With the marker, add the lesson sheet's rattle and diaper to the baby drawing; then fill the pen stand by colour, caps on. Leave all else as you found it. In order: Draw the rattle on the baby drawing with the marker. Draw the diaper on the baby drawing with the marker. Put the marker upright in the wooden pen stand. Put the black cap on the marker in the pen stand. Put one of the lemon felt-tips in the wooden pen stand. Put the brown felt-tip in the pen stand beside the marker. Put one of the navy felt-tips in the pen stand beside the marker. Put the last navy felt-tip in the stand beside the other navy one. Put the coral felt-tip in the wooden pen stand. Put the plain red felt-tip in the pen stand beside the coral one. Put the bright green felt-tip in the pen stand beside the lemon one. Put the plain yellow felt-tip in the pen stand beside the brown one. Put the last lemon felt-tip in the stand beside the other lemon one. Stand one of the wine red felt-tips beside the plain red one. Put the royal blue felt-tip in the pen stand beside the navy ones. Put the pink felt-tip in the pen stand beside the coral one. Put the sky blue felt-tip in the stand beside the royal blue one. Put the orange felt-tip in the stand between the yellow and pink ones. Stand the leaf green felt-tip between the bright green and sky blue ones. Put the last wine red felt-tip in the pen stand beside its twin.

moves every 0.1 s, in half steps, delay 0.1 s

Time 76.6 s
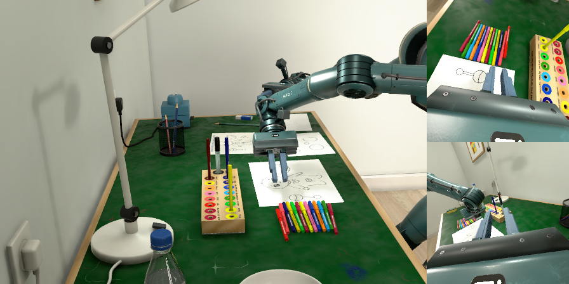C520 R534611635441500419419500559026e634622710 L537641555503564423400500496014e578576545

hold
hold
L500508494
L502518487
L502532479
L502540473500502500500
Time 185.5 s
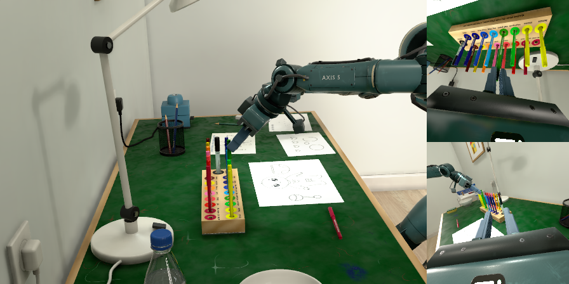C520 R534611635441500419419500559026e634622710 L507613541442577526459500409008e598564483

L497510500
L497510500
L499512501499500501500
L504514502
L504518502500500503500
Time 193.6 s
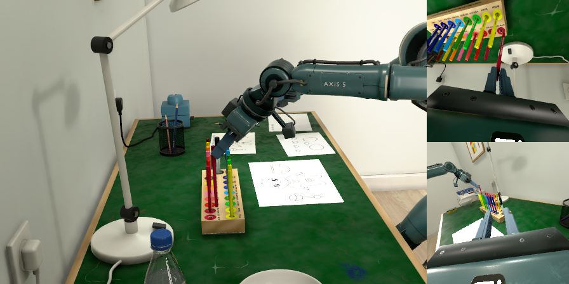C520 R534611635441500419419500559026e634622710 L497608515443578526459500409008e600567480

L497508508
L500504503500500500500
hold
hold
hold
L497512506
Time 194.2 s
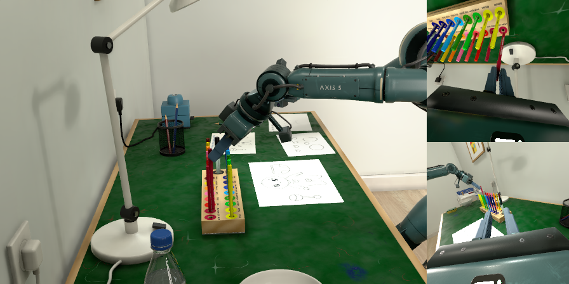C520 R534611635441500419419500559026e634622710 L497609516443578526459500409008e600567480

L495524510
L494526508
L494518503
L496512501
L496508501
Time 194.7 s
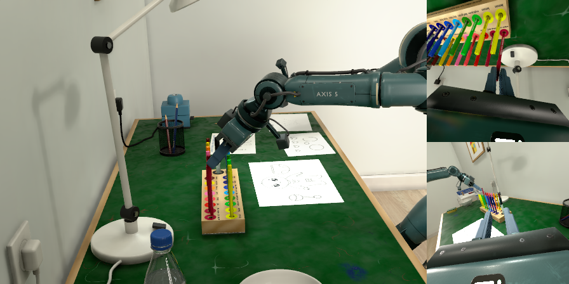C520 R534611635441500419419500559026e634622710 L495614517443578526459500409008e598569481

L496508501
L497510500
L500512500500500503500
L504514499501500504500
L507520499
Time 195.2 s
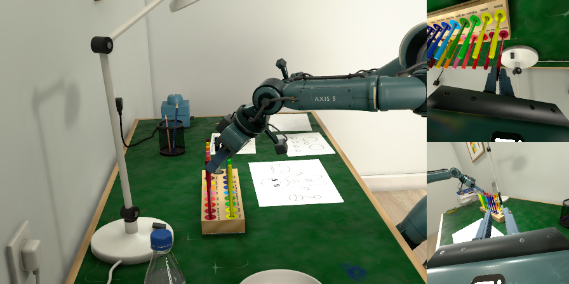C520 R534611635441500419419500559026e634622710 L495616517442577526459499409008e598571481

L504522499501500501500
L503522500
L503522500
L501514499
L500506500500500500500
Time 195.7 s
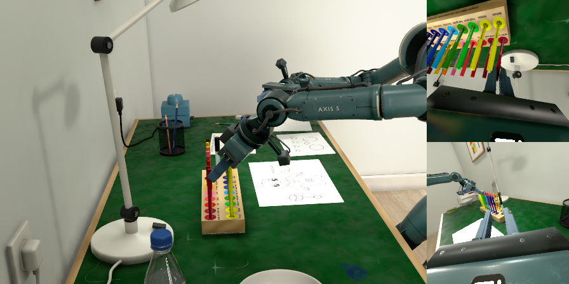C520 R534611635441500419419500559026e634622710 L496622517441576526459499409008e599573480

hold
hold
hold
L500500500500500500510
L500500500500500500508
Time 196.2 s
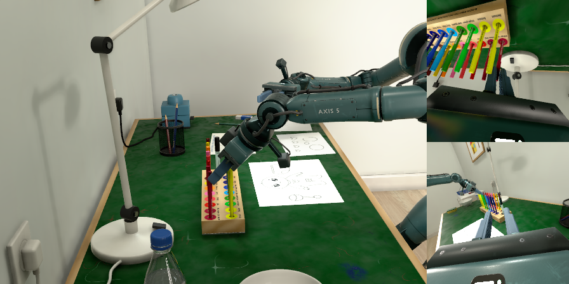C520 R534611635441500419419500559026e634622710 L496622517441576526459499409013e599573480

hold
hold
L500498500
L503492497
L511482495e512484492
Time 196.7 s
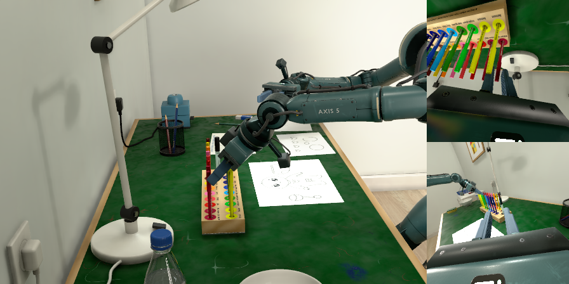C520 R534611635441500419419500559026e634622710 L496621517441576526459499409016e599573479

L524468488
L539456483
L556450475
L569446468
L575448466
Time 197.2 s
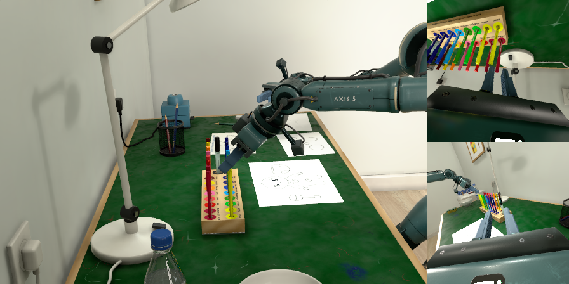C520 R534611635441500419419500559026e634622709 L506612512440576526459499409016e611568470

L570454467
L553466475
L534478484
L516490493
hold
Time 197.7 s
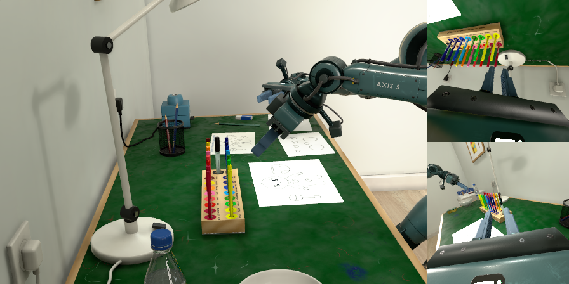C520 R534611635441500419419500559026e634622709 L521602506440576526459499409016e622570463

hold
hold
hold
hold
hold
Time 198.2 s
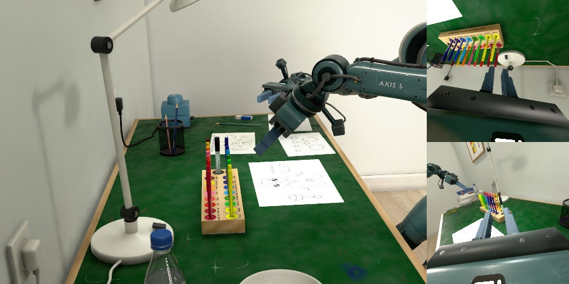C520 R534611635441500419419500559026e634622710 L521602506440576526459499409016e622569464

hold
hold
hold
hold
hold
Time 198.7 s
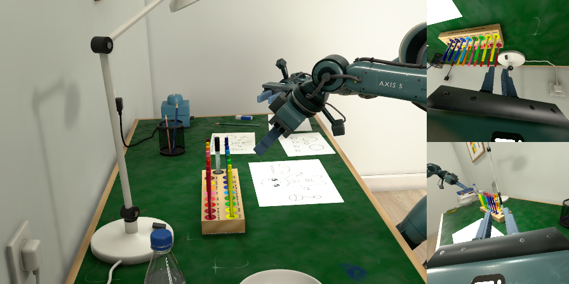C520 R534611635441500419419500559026e634622710 L521602506440576526459499409016e622569464

done
